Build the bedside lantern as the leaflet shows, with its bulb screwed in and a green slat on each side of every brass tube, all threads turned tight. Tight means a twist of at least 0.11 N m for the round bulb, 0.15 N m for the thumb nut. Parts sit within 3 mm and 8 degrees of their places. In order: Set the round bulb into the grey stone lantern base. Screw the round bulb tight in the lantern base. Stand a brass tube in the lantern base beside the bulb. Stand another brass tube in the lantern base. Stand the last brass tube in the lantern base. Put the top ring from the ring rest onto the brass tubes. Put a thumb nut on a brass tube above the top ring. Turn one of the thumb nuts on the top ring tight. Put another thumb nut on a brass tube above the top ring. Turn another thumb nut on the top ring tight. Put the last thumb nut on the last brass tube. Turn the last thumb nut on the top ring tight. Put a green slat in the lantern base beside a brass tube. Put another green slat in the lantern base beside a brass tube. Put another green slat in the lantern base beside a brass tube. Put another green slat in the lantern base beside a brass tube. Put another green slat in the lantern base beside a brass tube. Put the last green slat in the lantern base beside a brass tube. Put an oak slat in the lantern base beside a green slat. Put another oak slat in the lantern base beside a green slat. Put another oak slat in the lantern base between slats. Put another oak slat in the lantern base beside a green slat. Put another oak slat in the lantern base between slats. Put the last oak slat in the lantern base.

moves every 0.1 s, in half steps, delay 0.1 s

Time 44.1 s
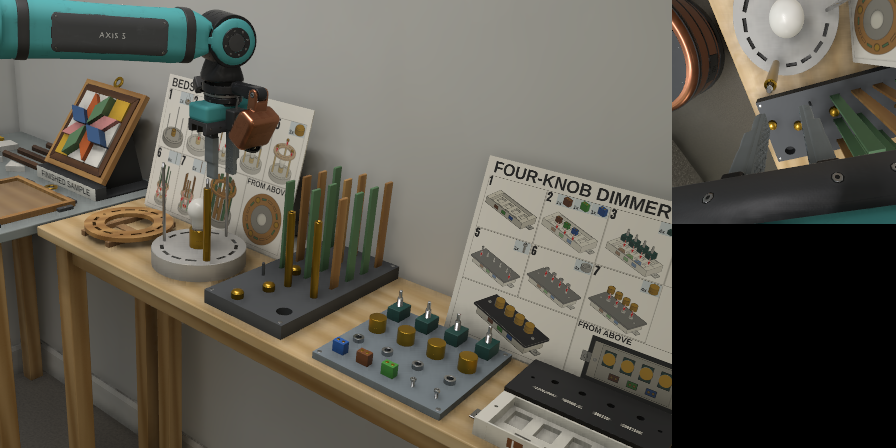C521 R461603562500600500565500576032

R617506449500494500500
R615520450499494498500
R607534453
R579554464499496498500
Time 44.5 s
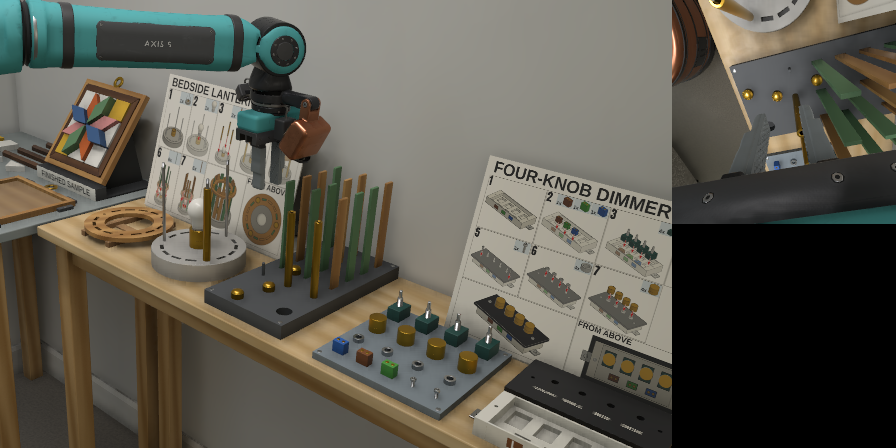C521 R481606553499600500562500578032

R548568477
R520566489
R503550495
R499528498
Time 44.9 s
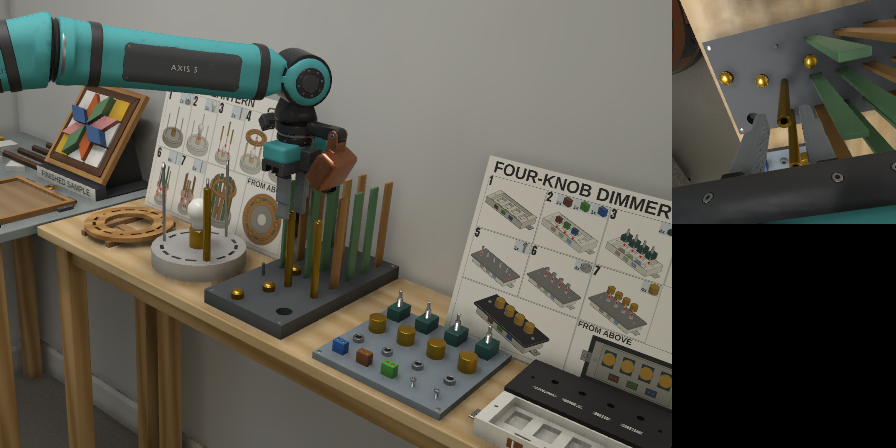C521 R488617550499600500561500579032

hold
hold
hold
R497498500502500499493
hold
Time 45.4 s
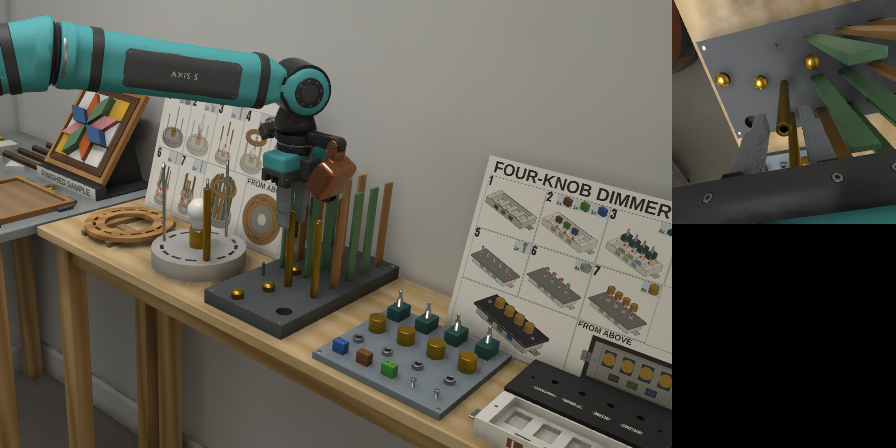C521 R488619550500600500561500579032

R496496498500500500493
R496496498500500500493
hold
R499498498500500500493
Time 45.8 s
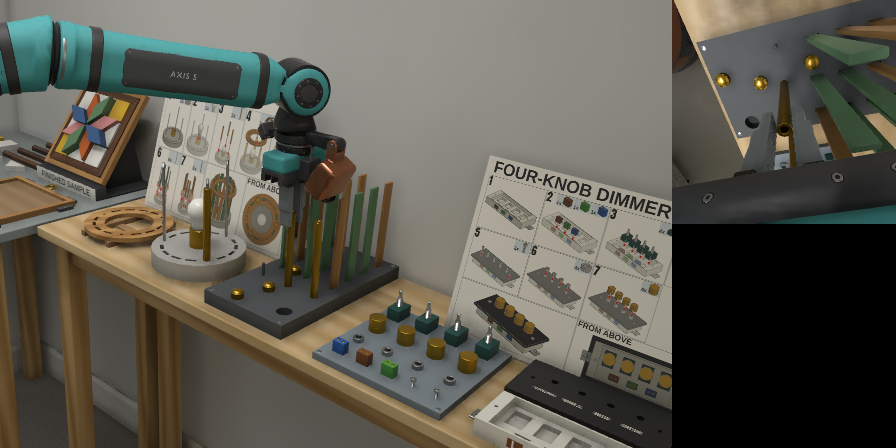C521 R488619550500600500561500579018

hold
R499498498499500498495
R497498500
hold
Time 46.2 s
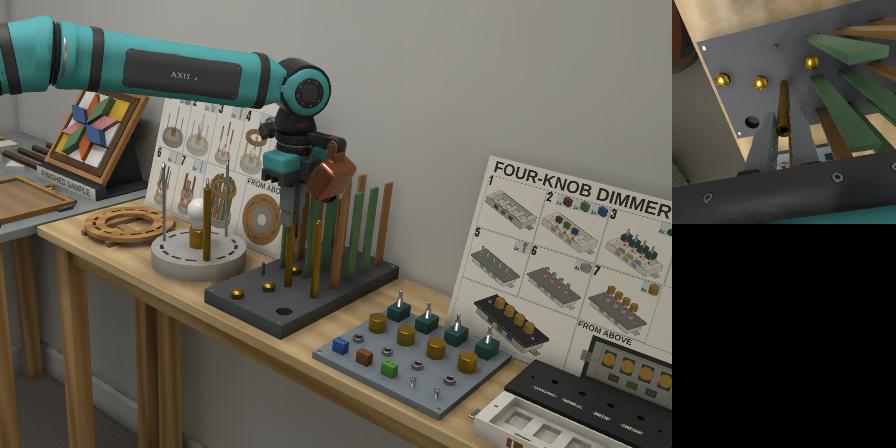C521 R488619550500600500561500579014

R497494500500500500504
R497472500
R497444500
R496408501
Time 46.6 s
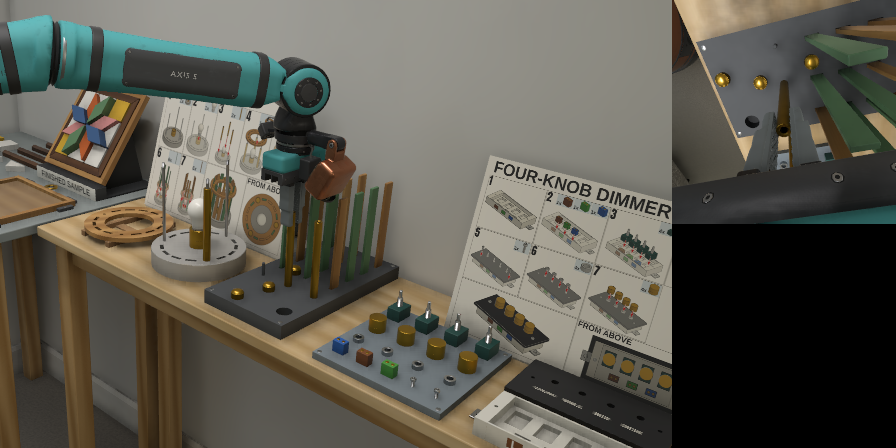C521 R488617550500600500561500579014

R492384506
R482374519
R473376534
R459388552
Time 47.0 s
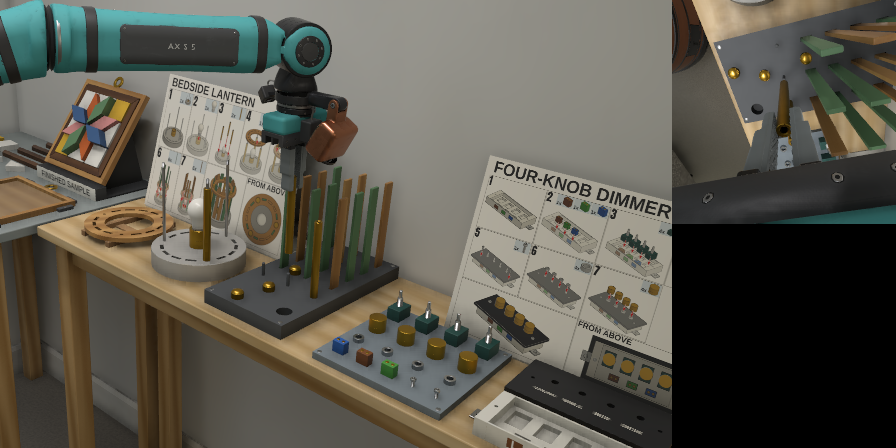C521 R486597552500600500562500579014

R449398565
R439414578
R432426586
R429442594
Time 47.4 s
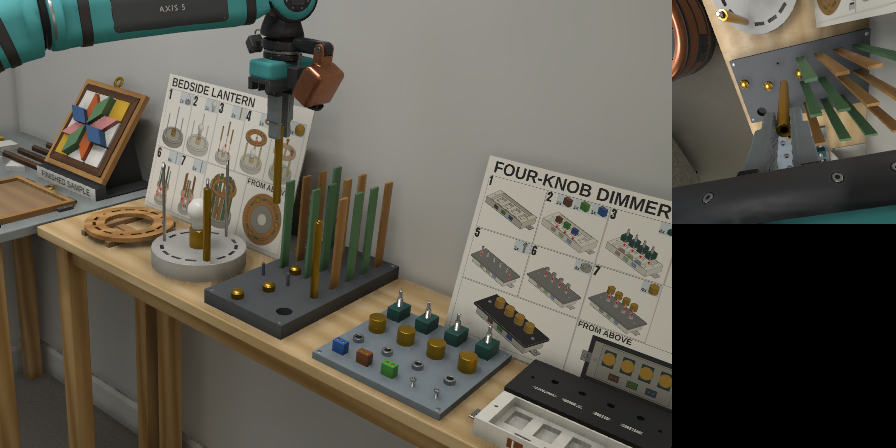C521 R478580564500600500561500579014

R427452598
R423464600
R422474601
R424486595
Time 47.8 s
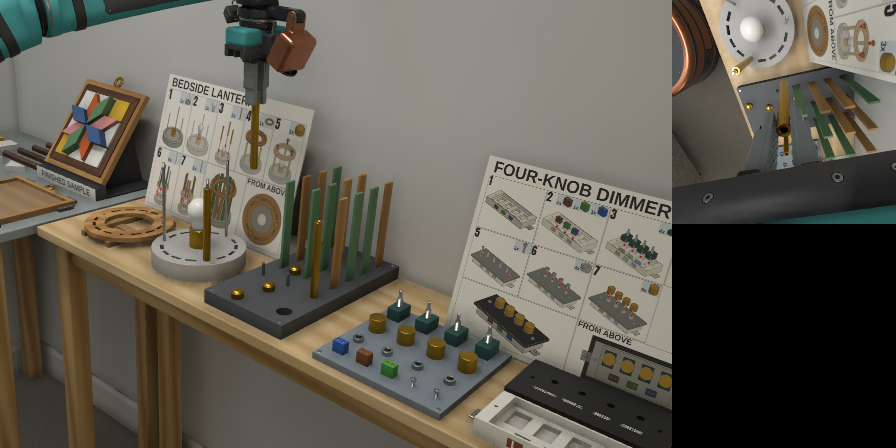C521 R465573582500600499561500579014

R434494584
R453508557
R473518531
R489518511
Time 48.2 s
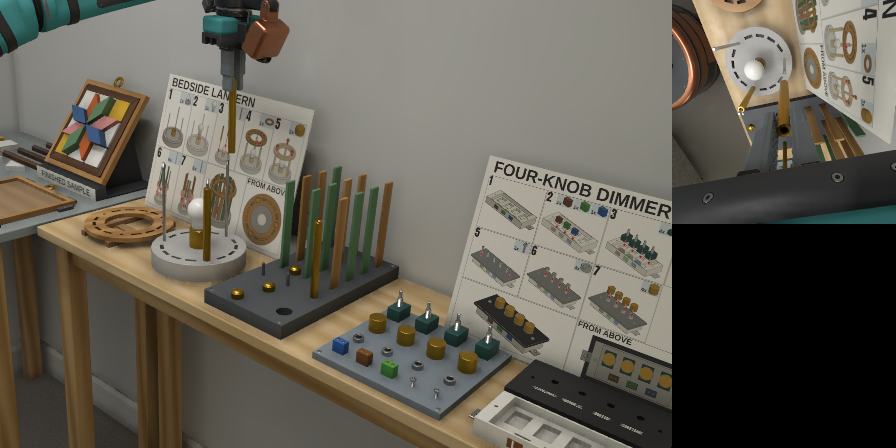C521 R455573595500600500561500579014

hold
hold
hold
R496496498
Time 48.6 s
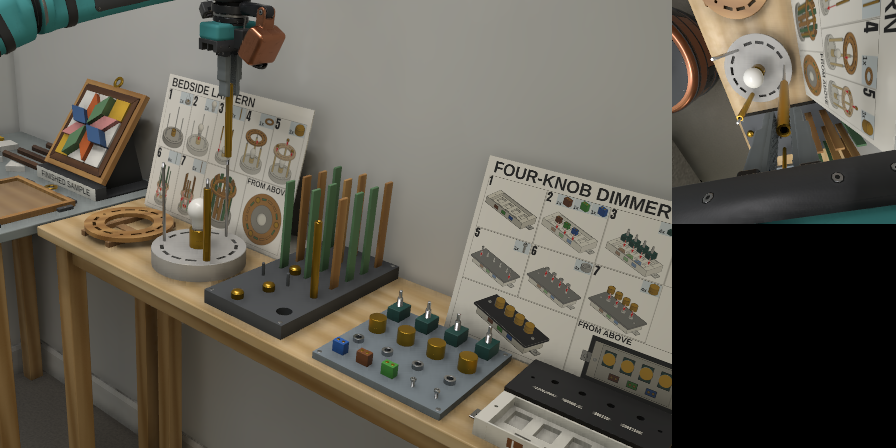C521 R454575596500600500561500579014

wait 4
R496496498
hold
hold
R497502500
R497508500
R497512500
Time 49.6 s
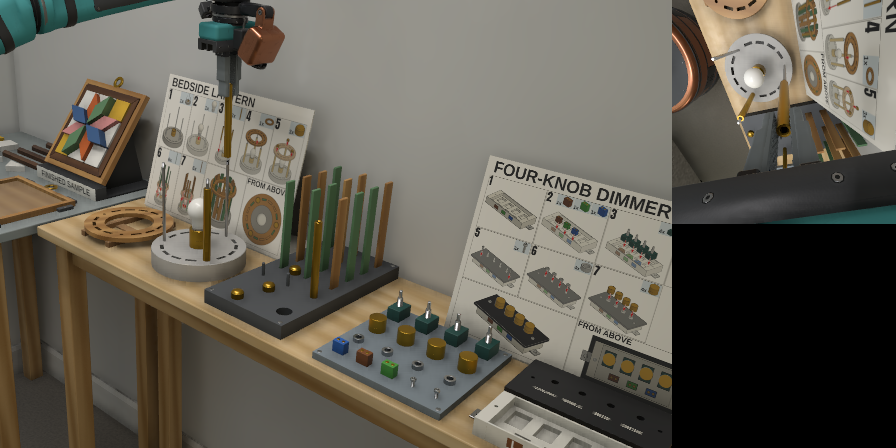C521 R454576596500600500561500579014

R496514498
hold
R498504497
hold
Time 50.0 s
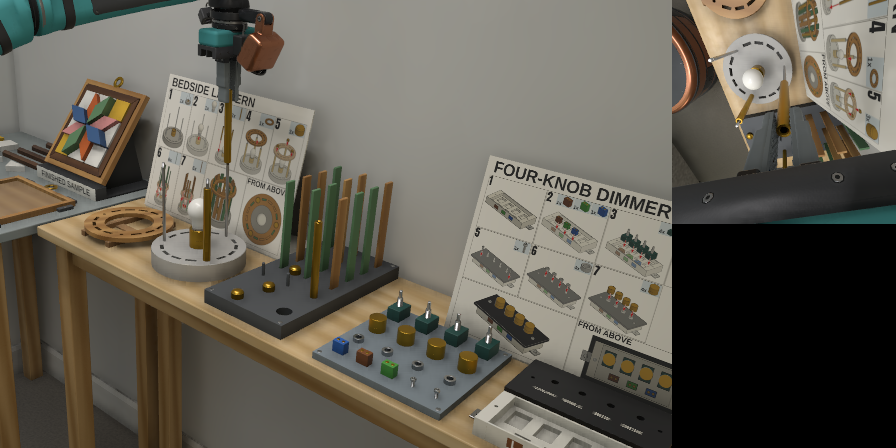C521 R454578596500600500561500579014

hold
hold
R497532500
R498566501
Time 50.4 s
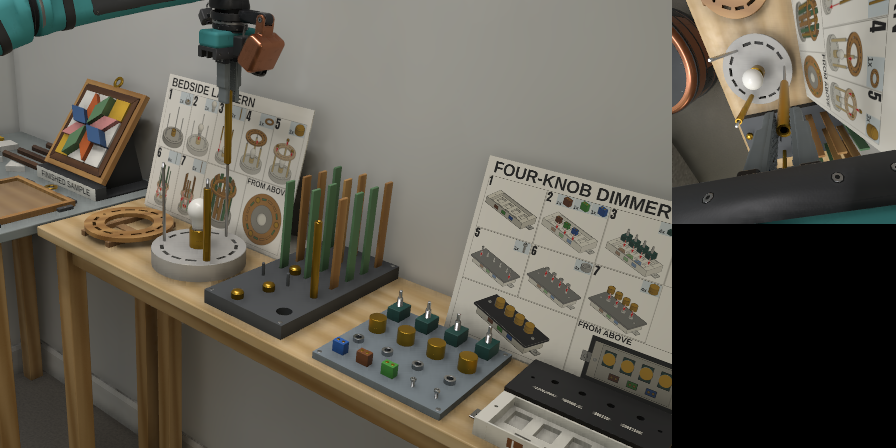C521 R454579596500600500561500579014

R498592501
R497594500
R496592498500500500500
R496592498
